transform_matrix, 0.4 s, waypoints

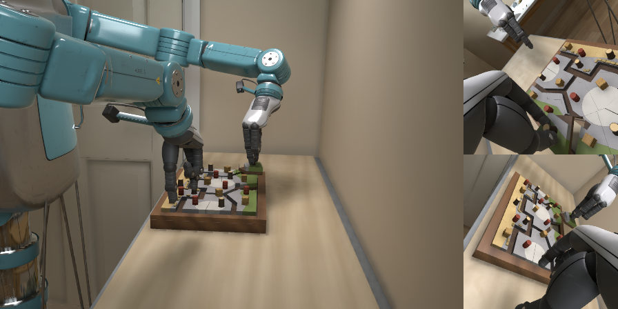R 381 -138 112, 1 0 -100, 45 89 0, 39, tips 15 9 125, 15 84 126, 6 43 74. L 526 84 114, 0 1 -100, 36 93 1, 2, tips 15 -33 125, 16 -57 126, 7 -43 70. Base. Camera 421 -944 377, 5 97 -24, 100 -5 2
right matrix: -0.894 0.447 0.007 0.381 0.447 0.894 0.001 -0.138 -0.006 0.004 -1.000 0.112; gripper: 0.039; thumb: 0.015 0.009 0.125; index: 0.015 0.084 0.126; middle: 0.006 0.043 0.074
left matrix: -0.932 0.364 -0.001 0.526 0.364 0.932 0.011 0.084 0.005 0.010 -1.000 0.114; gripper: 0.002; thumb: 0.015 -0.033 0.125; index: 0.016 -0.057 0.126; middle: 0.007 -0.043 0.070
base: 0.000 0.000 0.000

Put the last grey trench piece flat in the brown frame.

right matrix: -0.894 0.448 0.005 0.381 0.448 0.894 -0.002 -0.139 -0.005 0.000 -1.000 0.112; gripper: 0.040
left matrix: -0.878 0.479 0.003 0.522 0.479 0.877 0.020 0.073 0.007 0.019 -1.000 0.089; gripper: 0.000; thumb: 0.015 -0.037 0.124; index: 0.016 -0.053 0.125; middle: 0.006 -0.043 0.070
